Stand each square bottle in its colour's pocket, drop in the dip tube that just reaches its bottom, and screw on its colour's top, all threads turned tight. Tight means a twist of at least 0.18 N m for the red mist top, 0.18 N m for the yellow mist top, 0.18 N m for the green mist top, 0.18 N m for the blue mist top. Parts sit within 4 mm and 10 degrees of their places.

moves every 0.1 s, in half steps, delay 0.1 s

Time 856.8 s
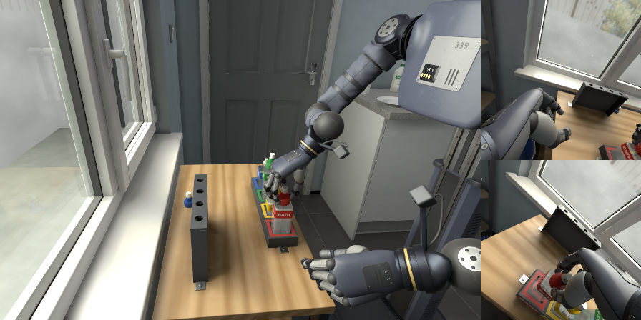C526 R533605407500600500402500480027t515525624i524565626m506567625r490540562l479540556e574573489 L538595343464557574590500544016t515475624i515431625m506457574r490460566l478461560e645534295

R499502502500532500500t503524493i498488496m500487495l500500498
R500502503500534500500t505527492i498487496m499486495r500501497l500500498
R500500503500526500500t508529490i498487495m499485494l500501498
Rr500501498l500501498
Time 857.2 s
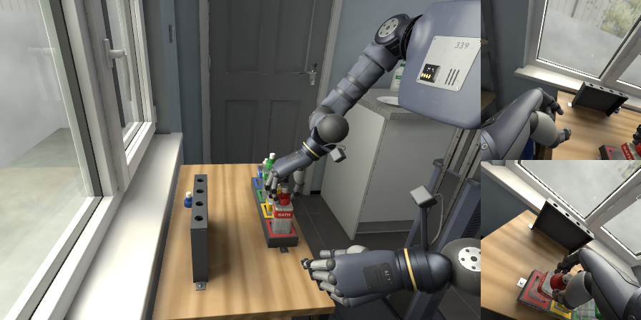C526 R533605407500600500400500502026t510525624i524563625m506567625r490541559l479540553e576575483 L538596343464557574590500544016t515475624i515431625m506457574r490460566l478461560e645534295

Rt510529491m499484494r500501498
hold
Rt510528491i497488496m499485494l500501499
R499500502500502500500t505514497i499494499m500493498
R499500502500504500500t499500500i500501500m501500500r500500501l500500501
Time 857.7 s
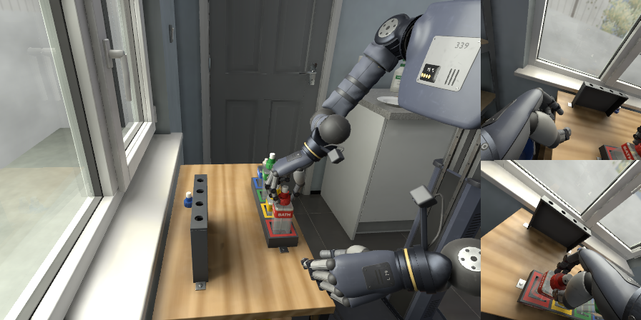C526 R533605407500600500400500504026t510525624i524563625m506567625r490542556l478541551e576575483 L538596343464557574590500544016t515475624i515431625m506457574r490460566l478461560e645534295

Rt500498500i500501500m500502500l500499501
Rt500498500i500503500m500503500
R500502500500502500500t501497500i500504500m500504500
R500500500t503493500i500510500m500508500r500500502l501500502
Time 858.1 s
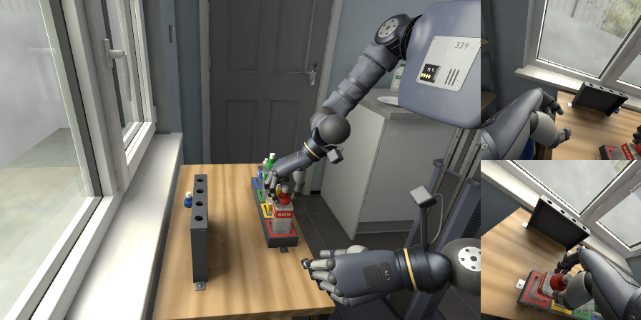C526 R533605407500600500400500506032t509522624i525566625m506570626r490542557l478541552e576575483 L538595343464557574590500544016t515475624i515431625m506457574r490460566l478461560e645534295

Rt504492500i499512500m500508500r500498503
Rt503495500i499508500r500497504l501499505
R500480500500498500500t502499500r500498504l500499503
R500450500m500500499r500500502l500500503
